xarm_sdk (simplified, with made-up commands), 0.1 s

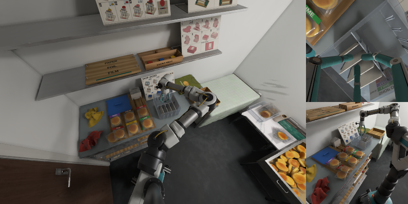R 130 -683 192, 0 10 -100, -49 -87 -8, 21, tips 0 -17 200, 15 9 200, -14 9 199. Base. Head -68 56. Camera 3 -78 1097, 21 -51 -83, -93 -37 0
arm.set_servo_cartesian([129.6, -683.4, 191.6, -175.2, 2.9, -29.5])
arm.set_gripper_position(101)
arm.move_thumb(0.0, -16.6, 200.0)
arm.move_index(14.6, 9.0, 199.8)
arm.move_middle(-14.1, 8.6, 199.1)
base.move(0.0, 0.0, 0.0)
head.move(-68.2, 56.3)

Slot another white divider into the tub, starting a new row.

arm.set_servo_cartesian([194.1, -664.1, 189.4, -173.7, -2.0, -18.9])
arm.set_gripper_position(103)
arm.move_thumb(0.0, -16.5, 200.0)
arm.move_index(14.5, 8.8, 199.8)
arm.move_middle(-13.8, 8.5, 199.1)
base.move(0.1, 0.0, 0.0)
head.move(-68.1, 56.3)
